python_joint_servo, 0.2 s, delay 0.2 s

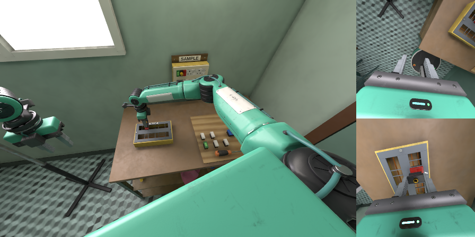R joints 81 15 -100 73 85 -76 -14, 662 -40 115, 0 0 -100, 96 -29 0, 43. L joints 88 59 -81 119 93 -97 60, 497 279 316, 0 1 -100, -1 -100 -1, 48. Torso joints 706. Base. Head -24 49. Camera 128 -30 714, 60 -27 -75, -41 -91 0
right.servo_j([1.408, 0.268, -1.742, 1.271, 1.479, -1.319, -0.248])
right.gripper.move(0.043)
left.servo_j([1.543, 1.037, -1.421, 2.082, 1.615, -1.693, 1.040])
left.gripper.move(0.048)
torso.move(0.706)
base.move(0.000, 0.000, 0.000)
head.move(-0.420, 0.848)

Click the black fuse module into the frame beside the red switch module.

right.servo_j([1.385, 0.184, -1.732, 1.155, 1.472, -1.312, -0.277])
right.gripper.move(0.034)
left.servo_j([1.543, 1.036, -1.421, 2.083, 1.616, -1.693, 1.041])
head.move(-0.418, 0.849)
